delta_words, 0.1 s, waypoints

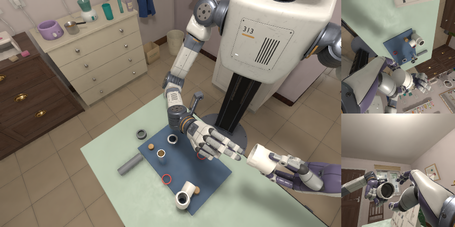R 150 417 161, 81 13 -57, -20 -85 -49, 67, tips 15 6 125, 24 89 126, 7 88 126, -10 40 66, -22 39 59. L 224 409 126, -83 0 56, 0 -100 0, 47, tips 15 -15 124, 24 -78 125, 6 -77 125, -10 -42 56, -22 -42 51. Base. Camera 1529, -3 83 56, 100 4 0

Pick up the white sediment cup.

R left 40 down 30 near 30 tipaway 19 cw 2 tipleft 18 close 7t500507500i500495500m499494499r500500499l501500499 L right 25 near 20 close 14t504460488i498521496m500520494r500501501l501501501 B500500500
